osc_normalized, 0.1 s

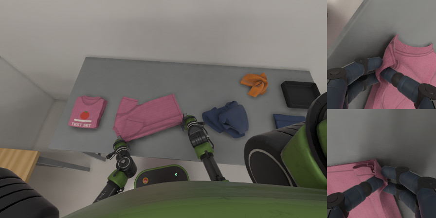R 405 -194 33, 43 8 -90, -90 8 -42, 0, tips 0 -6 141, 12 8 144, -12 7 143. L 342 173 31, 43 8 -90, 84 34 43, 0, tips 0 6 142, 12 -7 144, -12 -7 144. Base. Camera 92 -11 902, 44 -8 -90, -18 -98 0

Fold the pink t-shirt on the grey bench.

[0.000, 0.000, 0.000, 0.000, 0.000, 0.000, 1.00, 0.000, -0.028, 0.023, 0.000, 0.023, 0.016, 0.000, 0.024, 0.015, 0.000, 0.000, 0.000, 0.000, 0.000, 0.000, 0.99, 0.000, 0.041, 0.034, 0.000, -0.034, 0.019, 0.000, -0.031, 0.021, 0.000, 0.000, 0.000]
